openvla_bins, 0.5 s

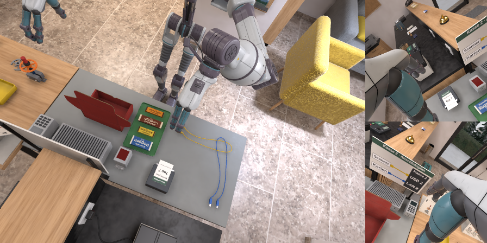R -487 -352 786, -18 40 90, -40 81 -44, 119, tips 21 -14 152, 30 130 154, 6 130 155. L 3 -40 758, -18 40 90, 40 -81 44, 119, tips 22 14 152, 30 -130 154, 6 -130 154. Base. Camera 1992, 18 -40 -90

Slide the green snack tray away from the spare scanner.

128 128 128 128 128 128 255 128 128 128 128 128 128 128 128 128 128 128 128 128 128 128 255 128 128 128 128 128 128 128 128 128 136 100 134
